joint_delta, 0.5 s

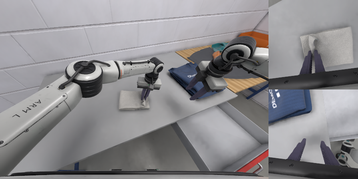R joints 77 64 -70 112 -99 93 136, 461 -308 952, 18 0 -98, -98 -1 -18, 55. L joints 86 -16 -108 42 96 -83 58, 515 -63 832, 0 14 -99, 0 99 14, 9. Torso joints 359. Base. Head 0 48. Camera 149 0 1326, 67 0 -74, 0 -100 0

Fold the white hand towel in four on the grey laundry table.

R500500500501499500499500 L502525514535502525509524
